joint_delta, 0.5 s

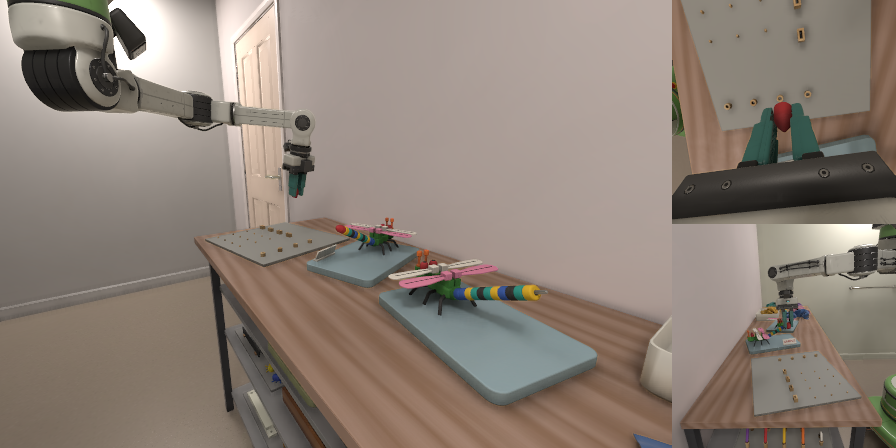R joints -35 89 96 83 -81 -93 47, 859 -26 197, 1 21 -98, 100 -8 0, 20. Torso joints 515. Base. Camera 153 -769 325, 75 61 -23, 63 -78 -1

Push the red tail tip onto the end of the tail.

R501500500500500500499492 B499489486
